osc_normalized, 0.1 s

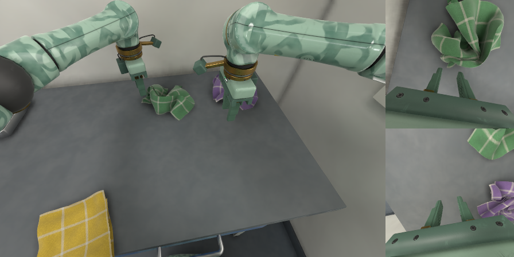R 493 -100 973, 0 0 -100, 99 17 0, 36. L 638 178 935, 0 1 -100, -91 -43 0, 36. Base. Head 0 52. Camera 159 0 1323, 61 0 -79, 0 -100 0

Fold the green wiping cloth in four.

[0.034, 0.065, -0.017, 0.000, -0.004, 0.107, 0.35, 0.000, 0.000, 0.000, 0.000, 0.000, 0.000, 0.35, 0.000, 0.000, 0.000, 0.000, 0.000]
